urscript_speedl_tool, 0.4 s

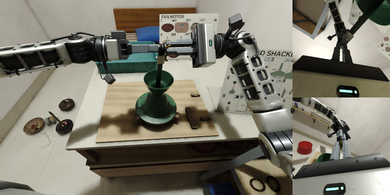R 69 169 339, -100 0 -7, -5 -64 77, 10. L 21 168 336, 100 0 6, -6 42 91, 9. Base. Head 8 49. Camera 514, 0 75 66, 100 0 0

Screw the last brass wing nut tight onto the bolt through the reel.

speedl(in_tool([0.000, 0.000, 0.000, 0.01, -0.01, 0.15]), a=5) # right
rq_move(255) # right
speedl(in_tool([0.000, 0.000, 0.000, -0.01, 0.01, 0.54]), a=5) # left
rq_move(254) # left
set_base([0.000, 0.000, 0.000])
set_head([0.00, 0.00])
